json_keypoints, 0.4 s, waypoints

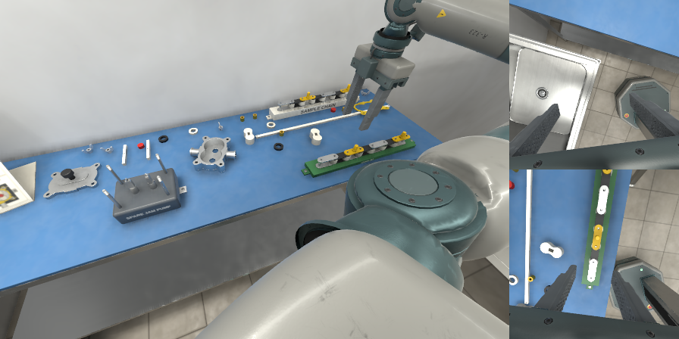R 254 -592 191, 0 0 -100, -91 42 0, 65. L 450 473 307, 0 0 -100, 0 -100 0, 128. Base. Head -44 49. Camera 107 -55 530, 46 -45 -76, -70 -72 0
{"right": {"points": [253.9, -592.0, 311.2, 292.5, -609.8, 191.3, 216.0, -573.9, 191.2]}, "left": {"points": [450.5, 473.4, 426.7, 450.5, 399.4, 306.7, 450.3, 547.4, 306.6]}, "base": [0.0, 0.0, 0.000], "head": [-0.773, 0.863]}

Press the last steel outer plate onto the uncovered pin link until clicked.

{"right": {"points": [239.2, -624.8, 385.1, 277.4, -642.6, 264.9, 200.3, -606.6, 265.2]}, "left": {"points": [450.9, 474.4, 426.5, 450.9, 400.2, 306.6, 450.7, 548.2, 306.4]}, "base": [-0.8, -0.4, 0.000], "head": [-0.770, 0.863]}
